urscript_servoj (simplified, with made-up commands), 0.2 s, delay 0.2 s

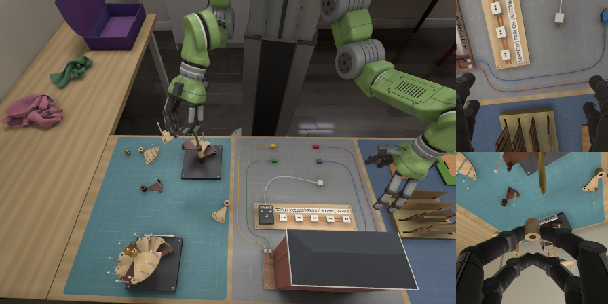R joints -7 -53 71 104 19 -108 -35, 449 -219 239, 55 -20 -81, 31 95 -2, 12, tips 18 -13 146, 18 15 146, -18 6 146, -18 -5 146. L joints 30 -23 67 66 139 138 101, 438 348 139, 13 -16 -98, -99 -1 -13, 126, tips 18 74 147, 18 -74 147, -18 -74 147, -18 74 147. Torso joints 758. Base. Camera 794 17 734, -52 -15 -84, -23 97 -3
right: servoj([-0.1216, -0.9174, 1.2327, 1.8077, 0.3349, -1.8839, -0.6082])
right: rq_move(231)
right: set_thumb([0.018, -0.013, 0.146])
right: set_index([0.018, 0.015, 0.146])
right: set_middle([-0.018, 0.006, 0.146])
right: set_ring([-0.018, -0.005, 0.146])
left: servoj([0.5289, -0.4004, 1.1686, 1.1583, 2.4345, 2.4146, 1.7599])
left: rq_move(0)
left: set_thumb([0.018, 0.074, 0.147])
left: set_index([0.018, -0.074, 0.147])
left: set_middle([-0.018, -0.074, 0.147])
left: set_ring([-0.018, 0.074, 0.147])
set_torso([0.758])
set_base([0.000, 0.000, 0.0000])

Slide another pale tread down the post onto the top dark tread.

right: servoj([-0.2609, -1.0112, 1.2300, 1.8950, 0.2801, -1.9399, -0.4463])
right: rq_move(255)
right: set_thumb([0.018, -0.004, 0.143])
right: set_index([0.018, 0.002, 0.141])
right: set_middle([-0.018, -0.008, 0.139])
right: set_ring([-0.018, 0.009, 0.139])
left: servoj([0.5286, -0.4009, 1.1734, 1.1569, 2.4308, 2.4202, 1.7570])
set_torso([0.756])
